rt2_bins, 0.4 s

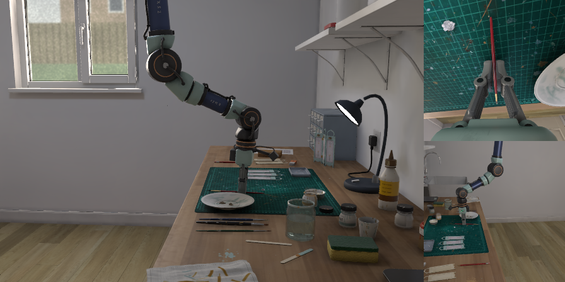R 153 -213 19, -1 6 -100, -99 -17 0, 5. Base. Camera -1087 -595 377, 92 36 -15, 37 -93 0

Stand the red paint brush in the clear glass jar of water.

0 123 124 149 128 128 128 255 128 128 128
